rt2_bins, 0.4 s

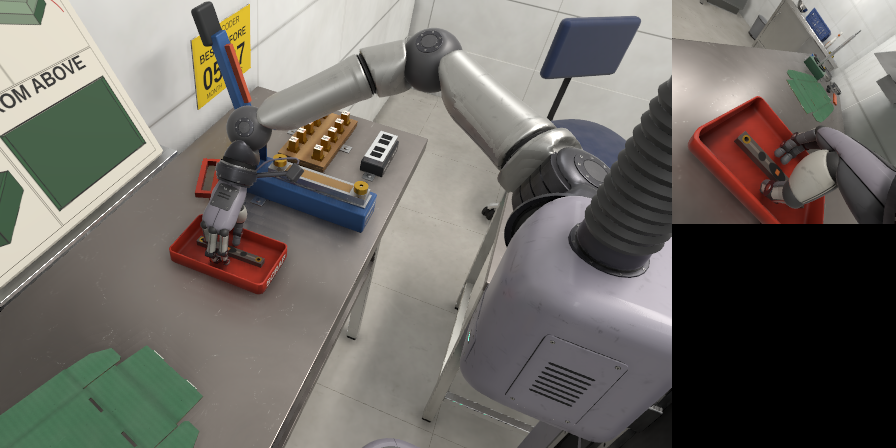R 514 -92 18, 0 0 -100, -1 100 0, 31, tips 13 17 104, 20 61 106, 6 61 106, -9 34 55. Base. Camera 186 395 645, 21 -69 -69, -92 -38 10

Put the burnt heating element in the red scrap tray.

0 124 128 169 128 128 128 157 128 128 128 128 128 128 128 128 128 128 128 128 128 128 128
